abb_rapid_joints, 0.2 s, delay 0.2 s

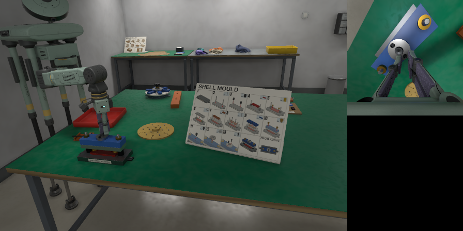R joints 52 97 -86 58 -86 97 124, 835 -251 126, 0 0 -100, -89 46 0, 14. Torso joints 609. Base. Camera 1608 -820 552, -53 75 -38, 83 56 -5
MoveAbsJ [51.5,97.0,-85.9,57.9,-86.4,97.0,124.3], vmax, fine, tool0;
g_MoveTo 14.4;
Set_torso [609.5];
Set_base [0.0,0.0,0.0];

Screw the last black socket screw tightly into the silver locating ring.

MoveAbsJ [51.5,97.6,-85.7,57.7,-86.1,97.5,123.2], vmax, fine, tool0;
Set_base [0.0,-0.1,0.0];
